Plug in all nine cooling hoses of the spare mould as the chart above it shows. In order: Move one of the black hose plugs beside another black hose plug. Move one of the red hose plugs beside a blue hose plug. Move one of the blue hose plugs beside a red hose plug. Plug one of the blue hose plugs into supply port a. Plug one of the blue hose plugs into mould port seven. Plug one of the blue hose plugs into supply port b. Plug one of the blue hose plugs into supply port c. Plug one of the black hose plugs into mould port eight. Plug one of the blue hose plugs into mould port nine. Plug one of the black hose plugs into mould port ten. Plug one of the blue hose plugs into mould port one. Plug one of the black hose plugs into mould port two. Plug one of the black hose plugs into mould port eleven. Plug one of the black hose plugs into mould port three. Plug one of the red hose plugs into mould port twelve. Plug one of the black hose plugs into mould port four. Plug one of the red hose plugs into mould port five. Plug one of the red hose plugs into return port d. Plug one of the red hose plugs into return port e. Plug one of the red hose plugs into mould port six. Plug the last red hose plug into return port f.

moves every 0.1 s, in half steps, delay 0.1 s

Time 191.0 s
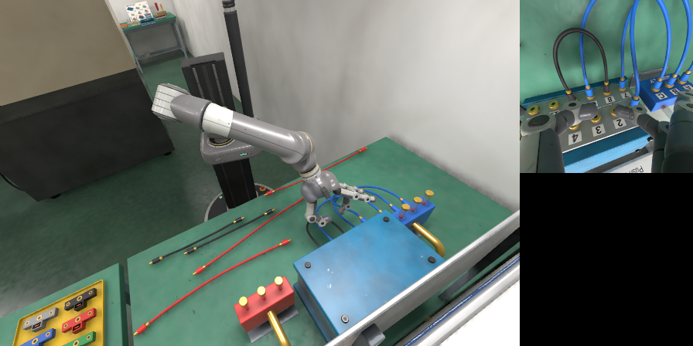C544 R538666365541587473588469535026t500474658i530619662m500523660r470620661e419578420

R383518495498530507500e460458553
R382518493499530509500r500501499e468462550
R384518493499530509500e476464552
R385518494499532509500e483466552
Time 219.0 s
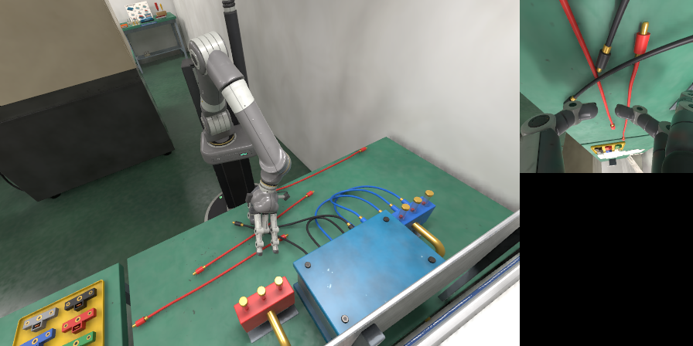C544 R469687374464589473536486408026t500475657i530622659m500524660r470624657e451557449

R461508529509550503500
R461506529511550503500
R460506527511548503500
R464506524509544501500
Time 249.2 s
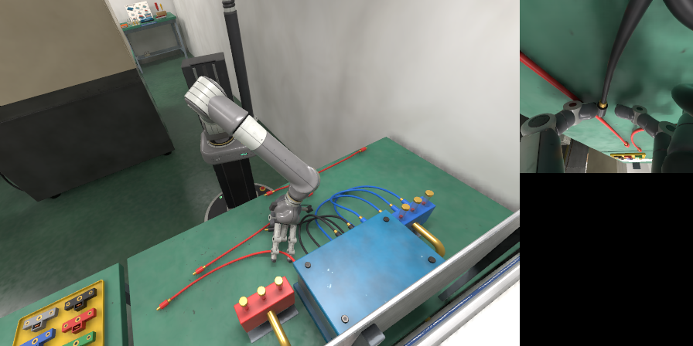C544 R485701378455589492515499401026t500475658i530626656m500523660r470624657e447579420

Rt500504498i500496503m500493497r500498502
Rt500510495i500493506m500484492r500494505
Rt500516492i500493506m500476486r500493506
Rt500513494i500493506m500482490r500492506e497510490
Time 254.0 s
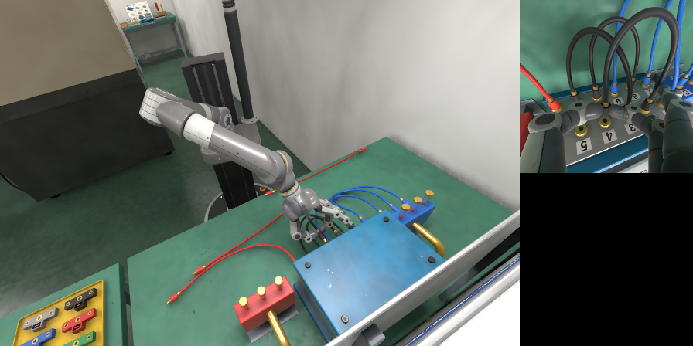C544 R524672355545585472586466537010t500482660i530595677m500515660r470590678e410582418

R507492477499494498500i500499500r500503499
R505498475500488500500
R504504480500482500500m500484491r500502499
R503502484499484498500t500513492m500481489
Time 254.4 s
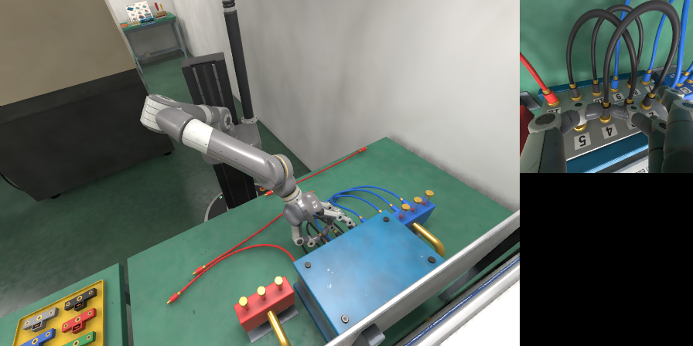C544 R525671350547585475584466543010t500482659i530595676m500515660r470593677e410585416

R505500488499488498500t500515490m500478486
Rt500517489m500476484
Rt500519488m500473482
Rt500520486m500471479
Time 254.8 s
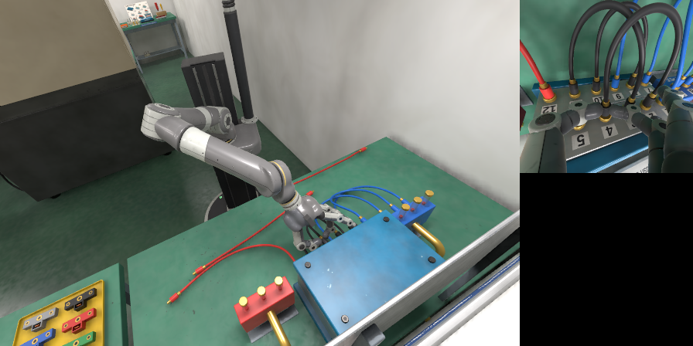C544 R526671348549584479580465549010t500482659i530595676m500515660r470594676e409591412

hold
R504498499500498500500
R505498496500496500500
R507498496500494500500
R508498493500492500500
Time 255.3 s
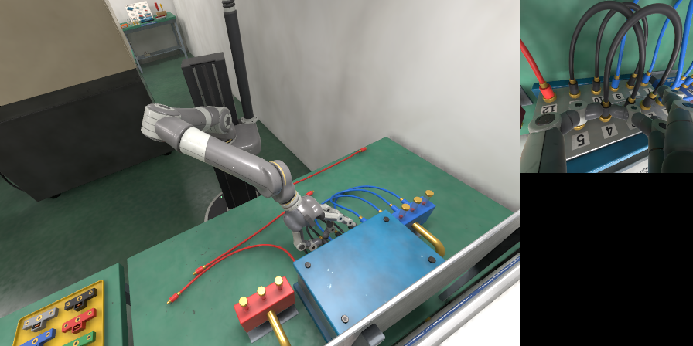C544 R526671348549585480579466550010t500482659i530595676m500515660r470594676e409591412

R512498492500492500500
hold
hold
hold
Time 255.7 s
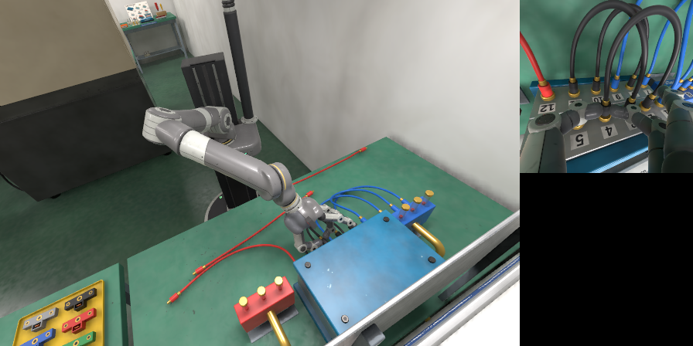C544 R526671348550585483577465553010t500482659i530595676m500515660r470594676e409593411

R508498498
R508498498
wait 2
R506498500
R505498503t500518489m500475483
Rt500508496m500488494
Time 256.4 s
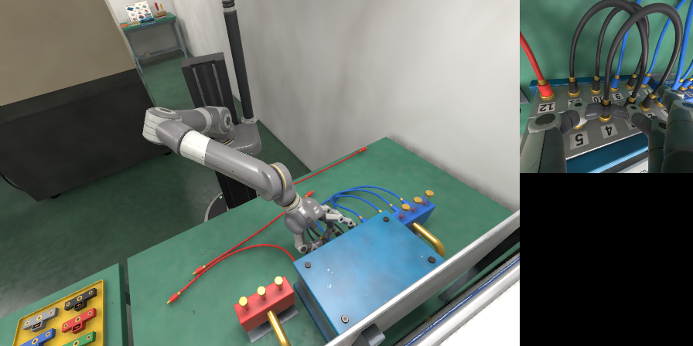C544 R526671347550585482577466553009t500482660i530595676m500514660r470594676e409593411

R505498503500498500500t500499500m500500501
Rt500498500m500502500
Rt500497500m500504500
Rt500496500m500505500
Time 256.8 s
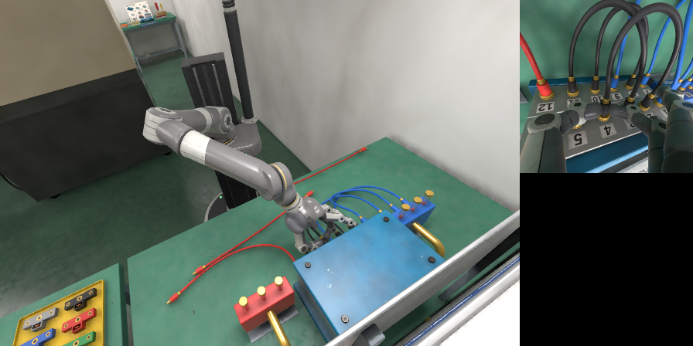C544 R526671348550585483577466554011t500481660i530595676m500514661r470594676e409593411

Rt500495499i500512494m500505500r500513494
Rt500497499i500517491r500517491
Rt500499498i500517490r500517490
Ri500516489r500516489
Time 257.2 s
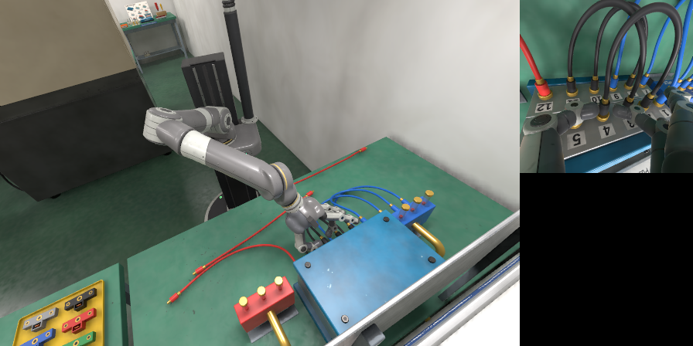C544 R527671348550585483577466554021t500476659i530607670m500520661r470607670e410593411

Rt500501499i500513490r500514490
Ri500510493r500510492
Ri500506495
hold
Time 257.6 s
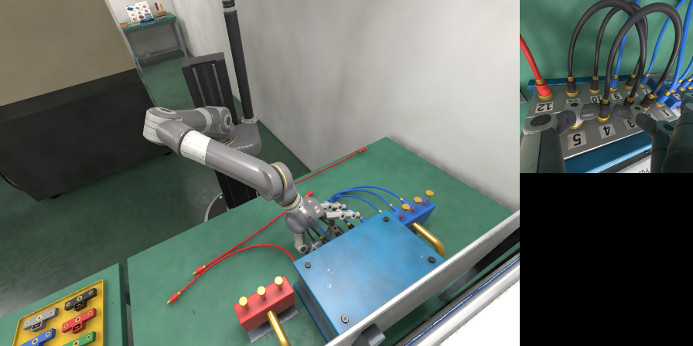C544 R527671348550585483577466554021t500477658i530621660m500521661r470622659e409593411

Ri500500499r500502498
Ri500503497r500501499
R498504507495510497500i500503497e501472516
R494510514488524495500i500503497
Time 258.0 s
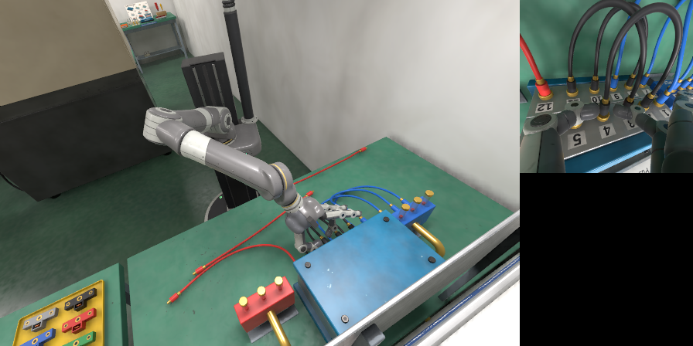C544 R527671348550585482577466553020t500477658i530619662m500521661r470624657e409593411

R492512521485530492500t500502500i500505495m500498499e519422553
R495510516489522493500t500505500m500494499
Ri500507494
Rt500504500m500495500
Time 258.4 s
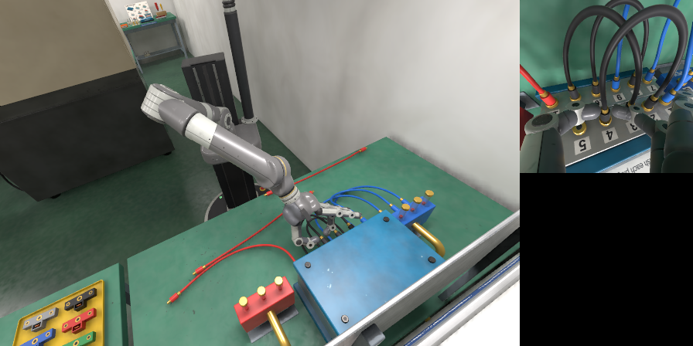C544 R526673351549580466584466542015t500480658i530619662m500517660r470624657e412580420

Rt500498500m500495500
Rt500499500m500499500
Rt500506496i500499501m500489493r500496503
Rt500514492i500495505m500479486r500493506
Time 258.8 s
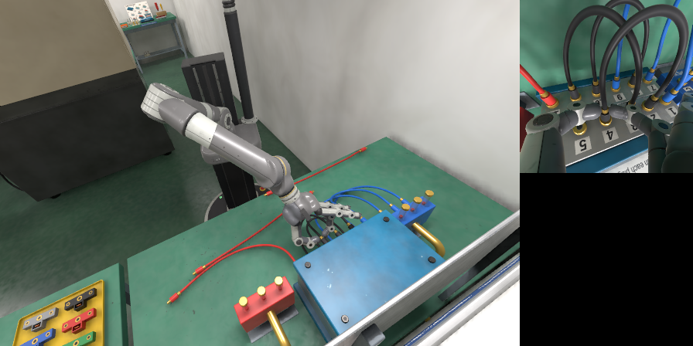C544 R526673351549580466584466542011t500480658i530624658m500514660r470624657e413579420

Rt500515491i500491508m500477484r500492506
Rt500517491i500491507m500475484r500492506
Rt500517490i500492506m500474483r500492506
Rt500518490i500492506m500473482r500492505
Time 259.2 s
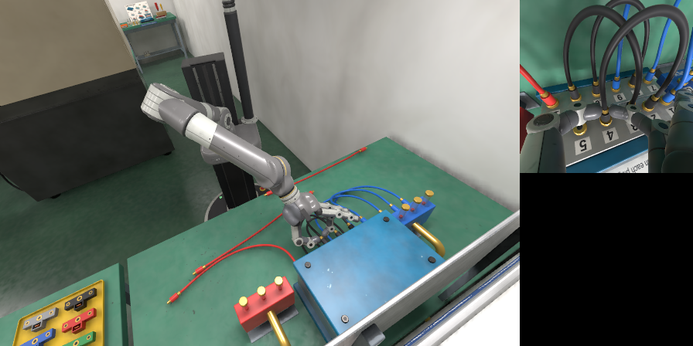C544 R526673351549580466584466542010t500481658i530615665m500514660r470615664e413579420

Ri500492505r500492505
Rt500518488i500493504m500472480r500492505
R503498497503494503500t500519488i500497502m500470480r500492505
R508496491508486506500i500495503m500470479r500492504
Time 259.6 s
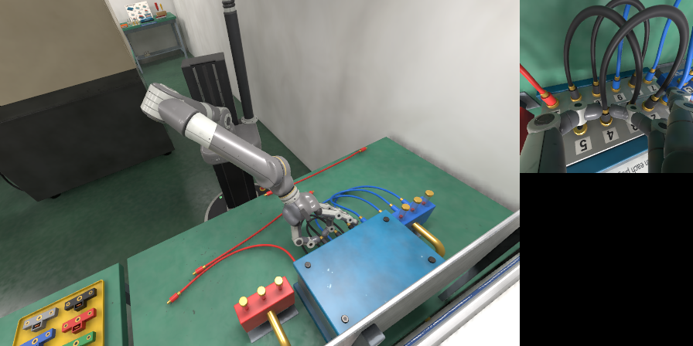C544 R525673351549581467584466542009t500482658i530606671m500514660r470605671e413579420

R510496486507488502500t500520488i500495503r500492504
R512496484i500497501r500493504
R513494481i500498501
R514494477i500497501
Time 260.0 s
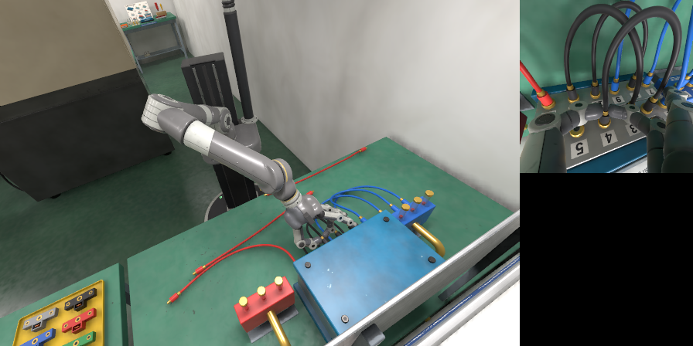C544 R527673350549583474582466546006t500483658i530603673m500512660r470596675e411585415

R510496480i500495502
R510494480
Ri500494503
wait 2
R505494490
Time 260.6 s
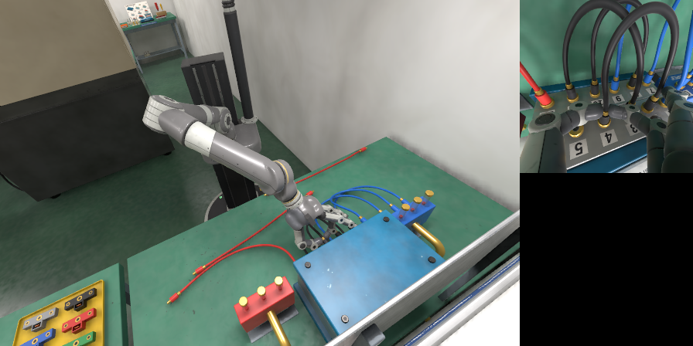C544 R527674349549583474582465546006t500483657i530601674m500512660r470595677e412586415

R501494497m500472481r500500499
R500494500498498501500t500513492i500502499m500480486r500508496
Rt500503497i500515490m500495495r500517491
Rt500495500i500516490m500507499r500523487
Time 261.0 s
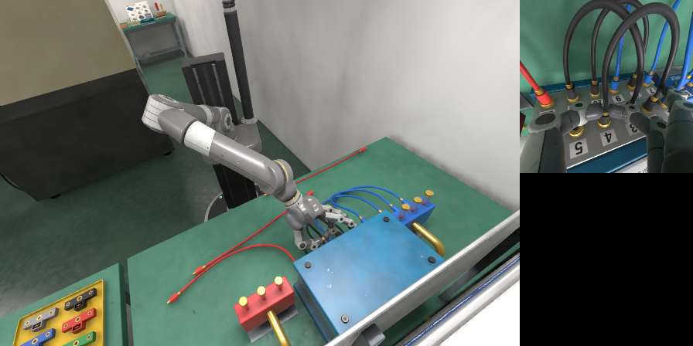C544 R527673349549583474582466546006t500483658i530602673m500512660r470599674e412585415

Rt500494501i500516489m500509500r500518488
Rt500494501i500512491m500509501r500513490
R500500500t500495500i500509493m500505501r500509492
Rt500498500m500501501
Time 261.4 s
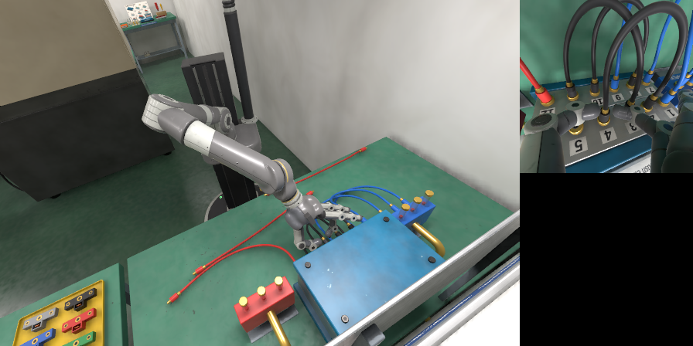C544 R527673349550583474582466547020t500478658i530621660m500521660r470621661e412585415

Rt500500499m500499500
Rt500501500m500499500r500501499
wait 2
R499498503500506500500
R497496503502512499500t500504500m500496500
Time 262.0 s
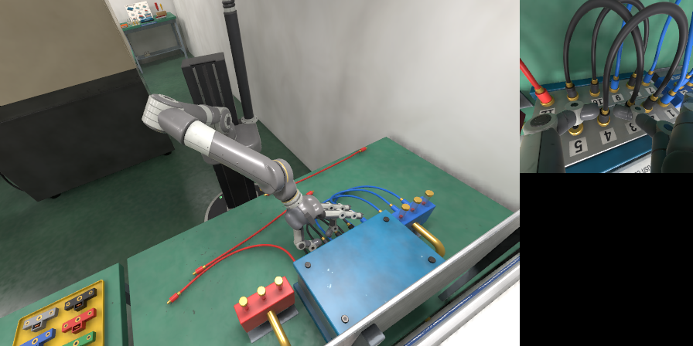C544 R527673349550583474582466547021t500477658i530625657m500521660r470625657e412585415

Rm500495500
Rt500504500m500495500
R497500499t500504500m500495500
Rm500495500
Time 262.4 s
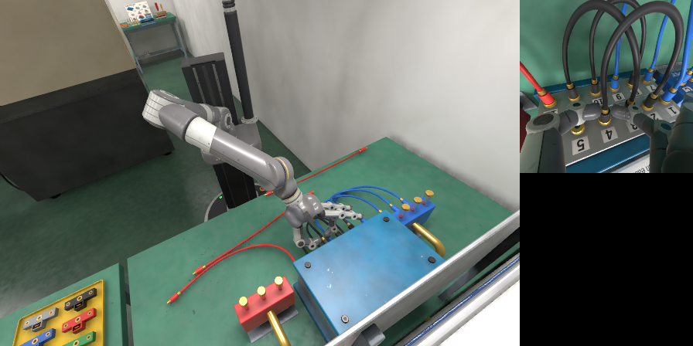C544 R527673349548583472584465542013t500480658i530625657m500516660r470625657e413583417

Rt500499500m500495500
Rt500502498i500499501m500494496r500499501
Rt500509494i500496503m500484489r500494505
Rt500516490i500492507m500475482r500493506
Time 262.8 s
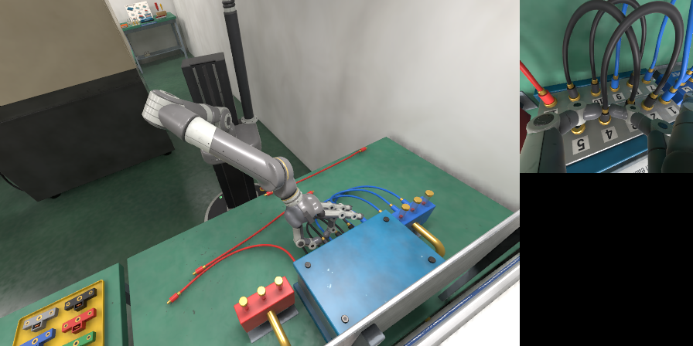C544 R526672350548583472584465542010t500481658i530625657m500514661r470624657e413583417

Rt500518489i500493506m500473480r500492506
Rt500519489i500492506m500471479r500492506
Ri500492506r500492506
Ri500492506r500492505
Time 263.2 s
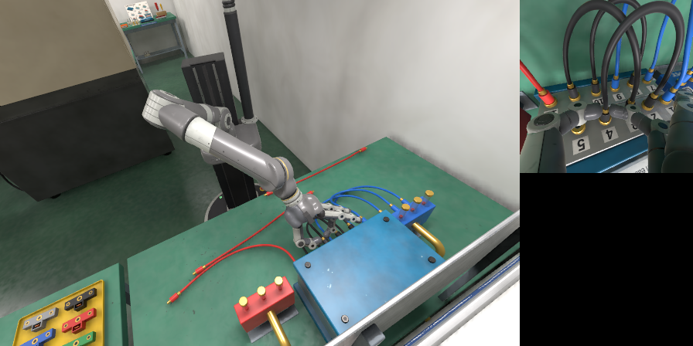C544 R526672349548583472584466542009t500482658i530615665m500514661r470615665e413583417

Ri500492505m500470478r500492505
Rr500492505
Ri500497502r500492505
R503500497500492500500i500495503r500492505
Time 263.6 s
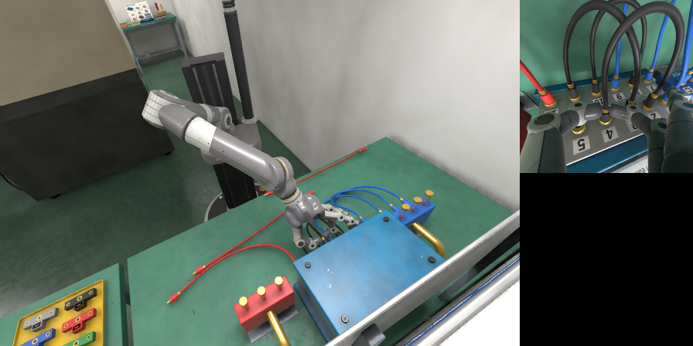C544 R526672349548583472584466542009t500482658i530606671m500514661r470605671e413583417

R504500492500482500500r500492504
R505502490500484500500i500497501
R508502487497492499500i500499501
R508500485497496499500i500498501r500498501
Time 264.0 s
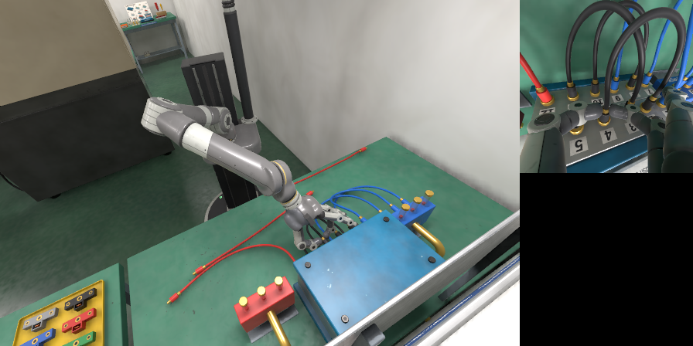C544 R527673349550583477580466549009t500482658i530602673m500514661r470596676e411587414

R507498483t500519488m500471480
R509496482i500501499
R509496482i500499500
hold
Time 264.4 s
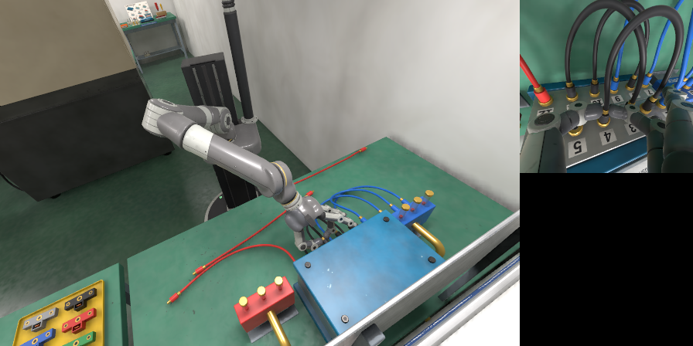C544 R527673349550583477580465550007t500482658i530602673m500513660r470595676e411588414

Ri500497501
Ri500496502
hold
Ri500495502
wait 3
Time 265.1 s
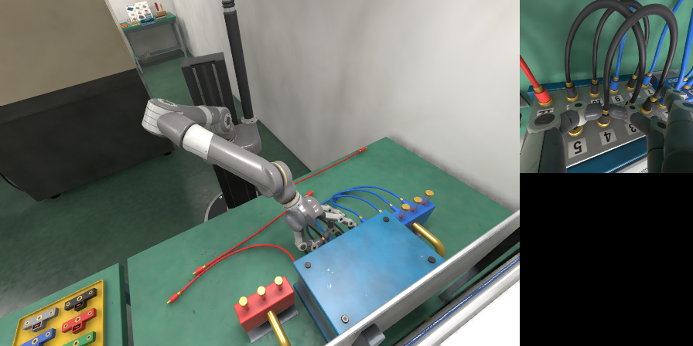C544 R527673349550583477580465550007t500482658i530598675m500513660r470595676e411588414

R503498491
R499498498
R500500500t500514492i500504498m500479486r500508496
R500500500t500504497i500517490m500495495r500517491
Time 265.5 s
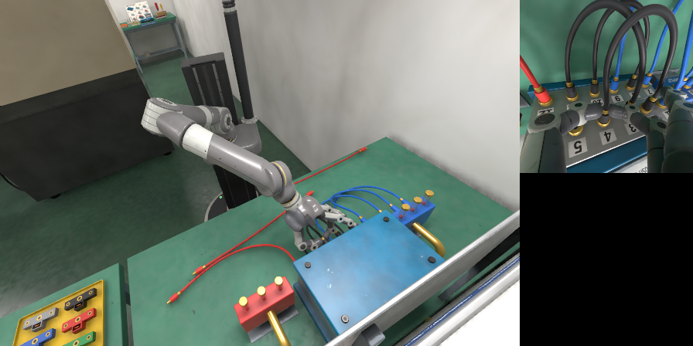C544 R527673349551583476579465550007t500482658i530598675m500512660r470595676e410587414

Rt500496500i500522486m500506499r500522486
Rt500495500i500516489m500508499r500520486
Rt500495500i500512490m500508500r500514489
Rt500496500i500507494m500505501r500509493
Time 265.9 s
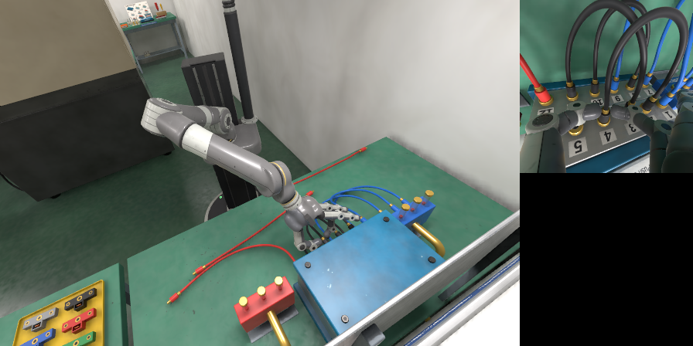C544 R527673349551583476579466550013t500480658i530618663m500517659r470616664e410587414

Rt500499500m500501501
R498496501t500497500m500503500
R487480506
R477462514500498500500m500502500
